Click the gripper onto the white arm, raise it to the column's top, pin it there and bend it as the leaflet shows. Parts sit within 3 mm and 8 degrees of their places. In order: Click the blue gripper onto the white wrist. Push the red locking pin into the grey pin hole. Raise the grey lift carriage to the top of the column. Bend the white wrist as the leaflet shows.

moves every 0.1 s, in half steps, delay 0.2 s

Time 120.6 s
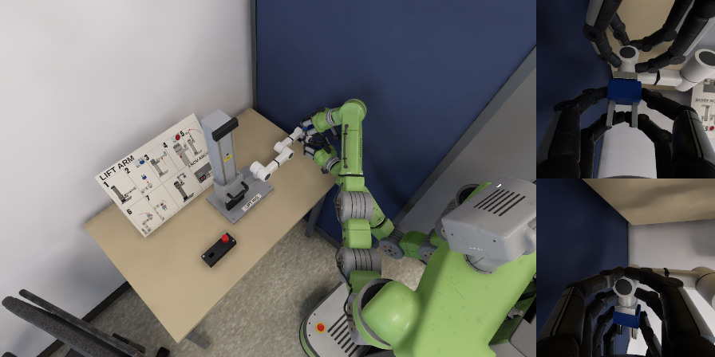C556 R546738460449512585414500448000t519493641i518505640m482519645r482484644e627769361 L542719464453573549431505427037t518524646i518472646m482495640r482504640e570703362

R506490499 L502488497
L502486497
hold
R506494499
hold
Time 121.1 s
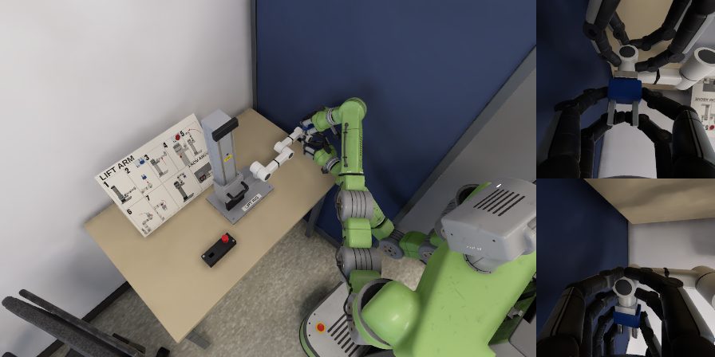C556 R546737460449511585414500448000t519493641i518505640m482519645r482484644e627769361 L542718464453574549431505427037t519525646i518472646m482495640r482504640e570701362

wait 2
L503494495
L503496495t500471488i501541481m500520488r500480488
R506498499t499500499i500494497m500478491r500518492 L502498497t500490497i500516496m500507497r500493497
Rt499488503i500510503m500495498r500501499 L502500497t500501500i500500501m500500501r500500501
Rt499480505i500522506m500508501r500489502 Lt500501500i500499500m500499500r500501500
Rt499479505i500524506m500510501r500487502 L500502496t500501500i500498500m500499500r500501500
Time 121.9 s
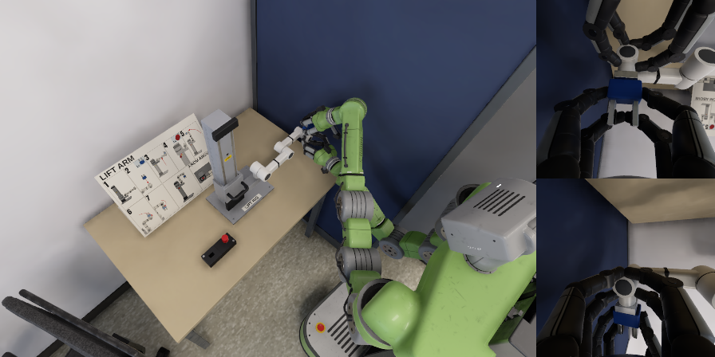C556 R546737460449510585414500448000t519492641i518505640m482519645r482484644e627769361 L542718464453573549431505428038t519526646i518472646m482494640r482505640e571701362

Rt500487503i500521504m500509501r500486502 Lt500501499i500498499m500499499r500501499
Rt500496501i500508501m500506501r500494501 Lt500504499i500495499m500492501r500508501
Ri500501500m500501500r500499500 Lt500510500i500491500m500479504r500522504
Rm500499500r500501500 Li500494500m500477505r500524505
Lt500504501i500498500m500482504r500519504
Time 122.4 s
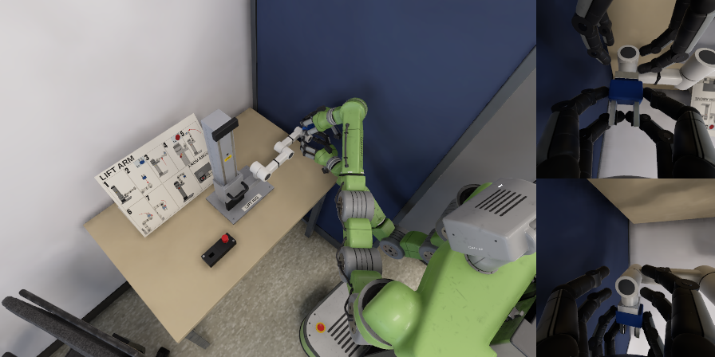C556 R547737461449511585414500449044t518470647i518530647m482529646r482471646e627769361 L542718464453573549431505427044t519529646i518469647m482492641r482507641e570702362

R499498497 Lt500498500i500501500m500490502r500511502
Lm500495501
hold
Lm500498500
Lr500501500
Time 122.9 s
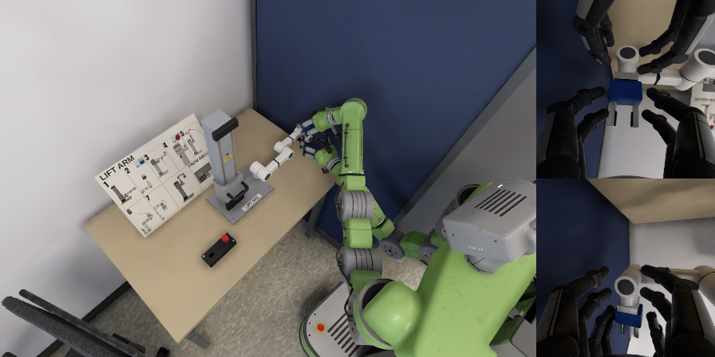C556 R547737461449511585414500449043t518471647i518530647m482529646r482471646e627769361 L542718464453573549432505427056t519536646i518464646m482466646r482534646e570702362

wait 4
R498498496
hold
R498498496
hold
hold
L506492490
L517486480
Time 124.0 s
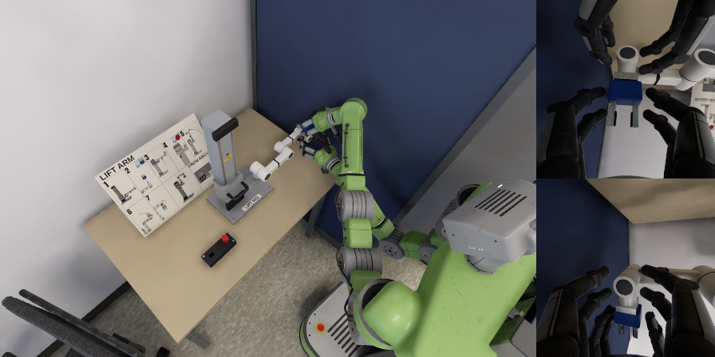C556 R546737460449511585414500449043t518471647i518530647m482529646r482471646e627769361 L542718464453573549432505427055t519535646i518464646m482465646r482535646e570702362

L533476467
L544470457
L545468455
R500498496 L534474458
R504498493 L514484459
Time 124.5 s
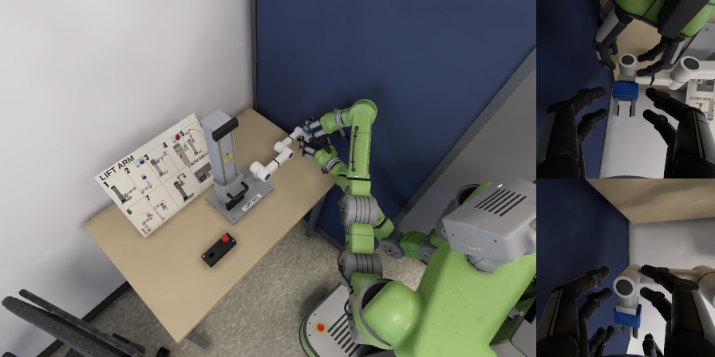C556 R546737460449511585414500449043t518471647i518530647m482529646r482471646e627769361 L549713457453573550431505427055t519535646i518464646m482465646r482535646e574704359

R510498488 L492498457498498499500
R523498475 L473508442497498498500
R535498461 L458514425495498497500
R532494447504496493500 L446518411493498496500
R519490436507490485500e519502481 L436522400494498494500e463540443
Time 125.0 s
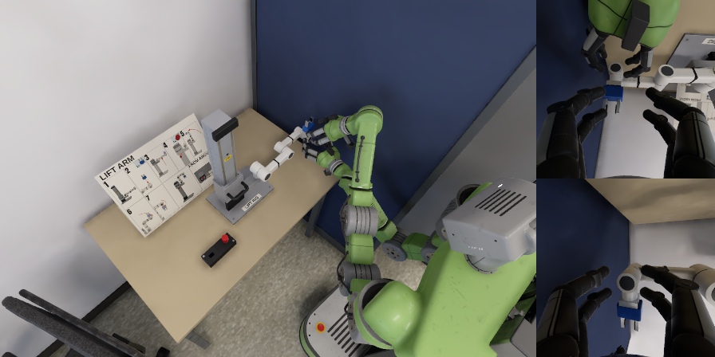C556 R549737458449511585414500449043t518471647i518530647m482529646r482471646e629770359 L550711447453574549432505427055t519535646i518464646m482465646r482535646e575710353

R495488426511482472500e522502476 L430524398493496493500
R474486414518476461500 L427526399492496495500t500498500i500503500m500502500r500497500
R455482407521470452500 L426528400492496495500t500495500i500505500m500505500r500495500
R446482403522468447500t500503500i500497500m500498500r500503500 L423532401490496494500i500505500
R437482405523466446500t500505500i500495500m500496500r500505500 L421530404490496494500t500496500i500505500m500505500r500496500
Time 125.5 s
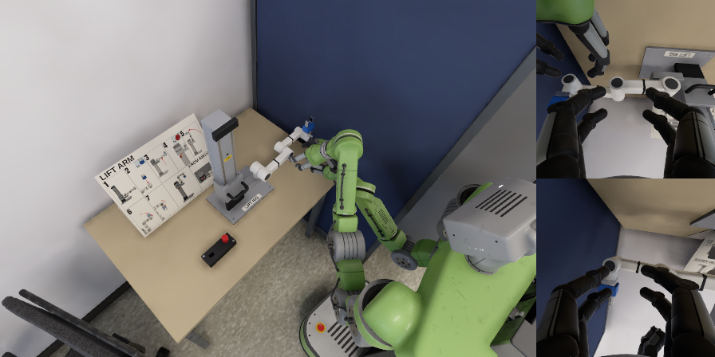C556 R550735438440515579425524439043t518471647i518529647m482529646r482471646e637771351 L532718420456578545433505426053t519534646i518465647m482465646r482534646e565721338

R430486410523466446500i500495500m500496500 L419532408488496492500t500494499i500510498m500510498r500490498
R422490417523466446500t500503499i500496499m500496499r500504499 L418534409489496491500t500498500i500502500m500502500r500499500
R418490421524464444500t500510497i500486496m500486496r500514496 L413534409489496491500t500494499i500508499m500508499r500492499
R412494427523464446500t500502500i500498500m500498500r500502500 L411534412489496491500t500502501i500497501m500497501r500503501
R407496431521466445500t500505499i500492499m500493499r500507499 L411536417488496492500
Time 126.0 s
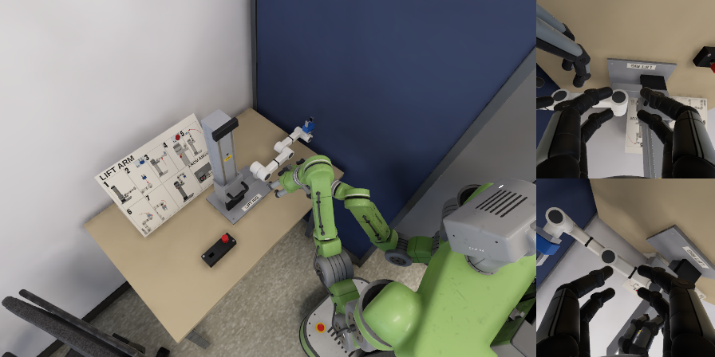C556 R531732415431533564467565432032t518476646i518524646m482524646r482476646e628766353 L512727396461584538435504424038t519527646i518474646m482474646r482526646e555729323

R401498436521466445500t500495501i500506502m500506502r500493502 L410538418489496491500
R396500443523466446500t500496501 L407540419489496491500
R398504451521468449500 L408540422488496490500
R404506460519472455500 L407540426487496491500r500501500
R426504471514478466500 L413534435488496492500
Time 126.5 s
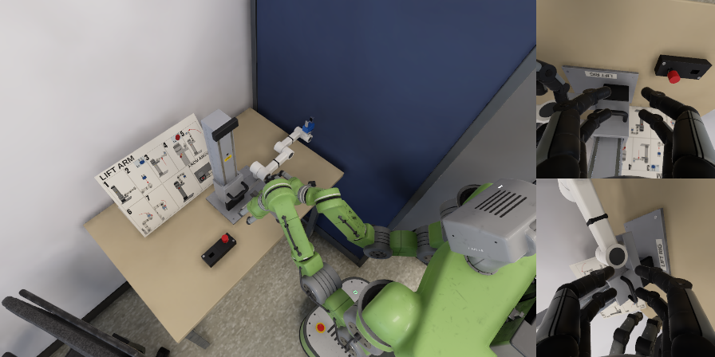C556 R506733399435555553524581446029t518477646i518522646m482523646r482477646e603754354 L488737375467590529437503422042t519529647i518471647m482472646r482528646e545732313

R451502483509486479500 L426530445490496494500
R478502493504492491500 L446522458493496496500
R495500497 L463514472495498497500
L481506485
hold
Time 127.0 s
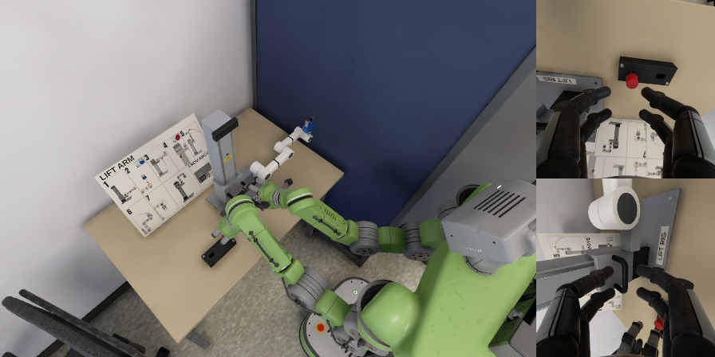C556 R491735393442564550549577459031t518476647i518523646m482524646r482476646e588742353 L468745360474594521440500420042t519529647i518471647m482471646r482529646e535731309

L501498498
hold
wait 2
R503498502
R505498503 L503498502
hold
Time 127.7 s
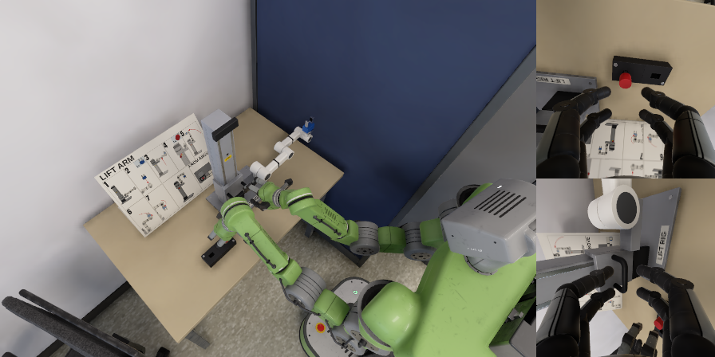C556 R491735393441564550549577459031t518476647i518523646m482524646r482476646e588742353 L466746359474594520439500420042t519529647i518471647m482471646r482529646e533731309

hold
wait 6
R499502502 L502504501
R491508503 L501512503
R478516508 L496526507
R469522511500500500500t500503500i500498500m500498500r500502500 L492540509500498500500
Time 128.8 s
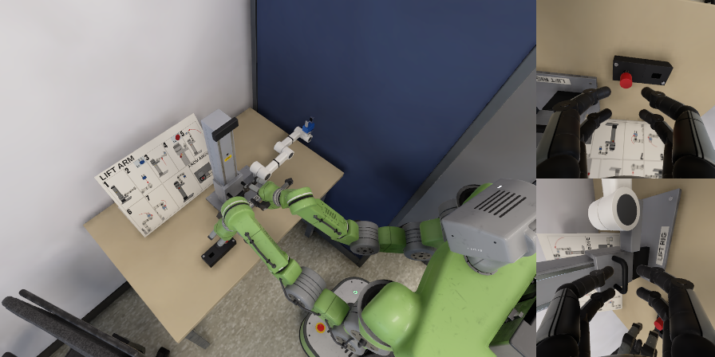C556 R491734393441564550549577459031t518476647i518523646m482524646r482476646e588742354 L466746360474594520439500420042t519529647i518471647m482471646r482529646e533731309

R463526514t500505500i500495500m500496500r500504500 L489546510
R460526515r500504500 L490544508500500500500t500497500i500503500m500502500r500497500
R466522512t500505500i500495500m500496500r500504500 L494532506t500491500i500508500m500508500r500492500
R476516508t500505500i500495500m500496500r500504500 L497520505t500487500i500512500m500512500r500488500
R490508505t500505500i500495500m500496500r500504500 Lt500487500i500512500m500512500r500488500
